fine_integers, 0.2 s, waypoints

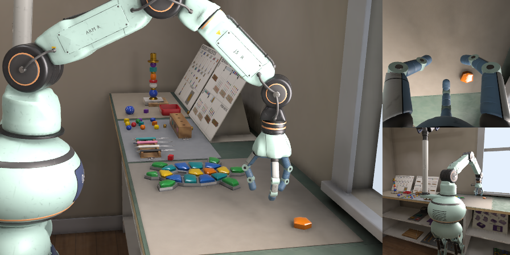R 555 -202 870, -2 1 -100, 79 -62 -2, 65, tips 0 -41 146, 35 20 147, -35 20 146. Base. Camera 101 -1374 1362, 20 94 -26, 98 -20 2
55453,-20163,86988,-28117,-13648,170,6526,0,-4089,14614,3502,2002,14683,-3521,2033,14628,0,0,0

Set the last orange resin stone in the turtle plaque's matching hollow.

58706,-25227,86687,-28190,-13775,59,6527,0,-4091,14609,3529,2028,14689,-3536,2031,14622,0,17,0
